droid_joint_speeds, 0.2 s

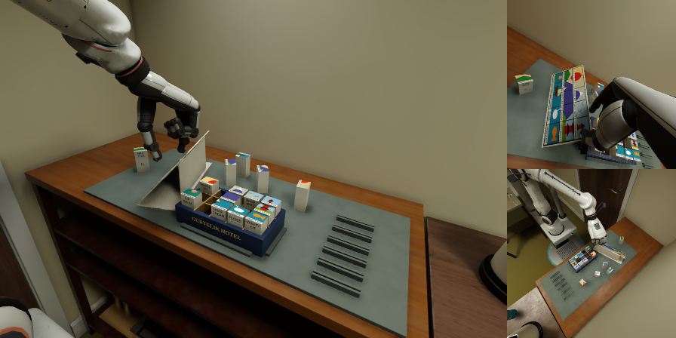R joints -29 -8 119 -46 52 44, 529 182 162, -3 1 -100, 98 -20 -3, 28, tips 21 32 176, 22 101 178, 9 63 104, -14 57 93, -31 56 84. Torso joints 412. Base. Camera 80 -277 436, 79 40 -46, 47 -88 5

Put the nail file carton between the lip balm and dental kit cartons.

[-0.51, 0.69, -0.73, -0.58, 0.74, 0.87, 0.79, 0.000, 0.000, 0.000, 0.000, 0.000, 0.000, 0.000, -0.003, 0.005, 0.000, 0.000, 0.000, 0.000, 0.000, 0.000, 0.000, 0.000, 0.000, 0.00]
